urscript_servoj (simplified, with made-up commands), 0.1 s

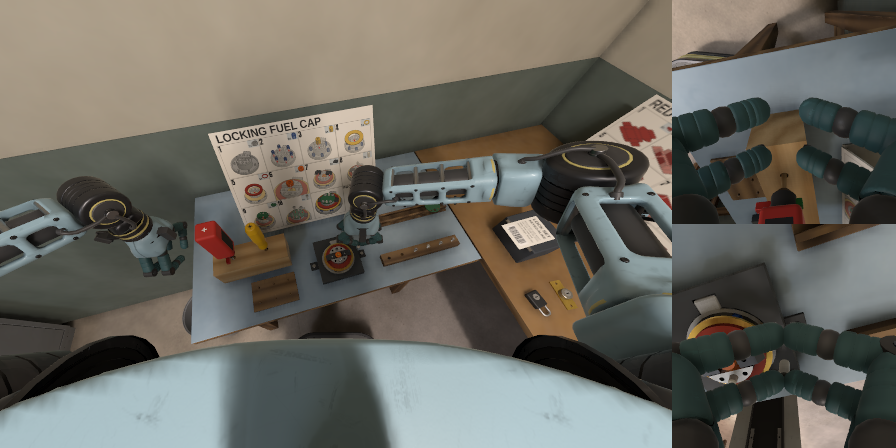R joints 81 27 -107 103 -104 72 -10, 399 -61 64, -1 -1 -100, -1 -100 1, 0, tips 19 -7 108, 19 7 108, -19 7 109, -19 -8 109. L joints 97 96 -117 126 -103 74 37, 332 382 114, 0 0 -100, 100 9 0, 16, tips 19 16 109, 19 -16 109, -19 -16 109, -19 16 109. Torso joints 752. Base. Head 0 60. Camera 120 2 635, 50 0 -87, 0 -100 0
right: servoj([1.4067, 0.4711, -1.8749, 1.8062, -1.8094, 1.2517, -0.1658])
right: rq_move(255)
right: set_thumb([0.019, -0.007, 0.108])
right: set_index([0.019, 0.007, 0.108])
right: set_middle([-0.019, 0.007, 0.109])
right: set_ring([-0.019, -0.008, 0.109])
left: servoj([1.6845, 1.6742, -2.0430, 2.1978, -1.7989, 1.2878, 0.6451])
left: rq_move(219)
left: set_thumb([0.019, 0.016, 0.109])
left: set_index([0.019, -0.016, 0.109])
left: set_middle([-0.019, -0.016, 0.109])
left: set_ring([-0.019, 0.016, 0.109])
set_torso([0.752])
set_base([0.000, 0.000, 0.0000])
set_head([-0.0007, 1.0462])

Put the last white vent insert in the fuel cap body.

right: servoj([1.3757, 0.2795, -1.8528, 1.6637, -1.8029, 1.2600, -0.2105])
right: set_thumb([0.019, -0.006, 0.108])
right: set_index([0.019, 0.005, 0.108])
right: set_middle([-0.019, 0.005, 0.108])
right: set_ring([-0.019, -0.005, 0.108])
left: servoj([1.6842, 1.6751, -2.0433, 2.1990, -1.7992, 1.2868, 0.6456])
left: set_ring([-0.019, 0.017, 0.109])
set_base([0.000, 0.000, -0.0002])
